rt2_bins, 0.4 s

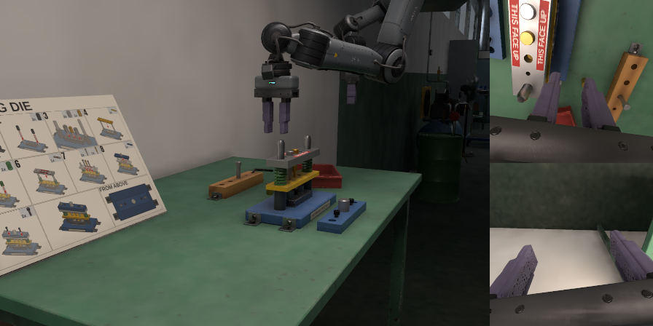R 245 -306 1067, 0 0 -100, 0 100 0, 94. L 374 491 1037, 0 0 -100, 98 -21 0, 30. Base. Camera 139 1605 1160, 27 -95 -18, -96 -27 0

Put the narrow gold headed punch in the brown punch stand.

0 128 128 128 128 128 128 0 89 165 113 128 128 128 174 128 128 128
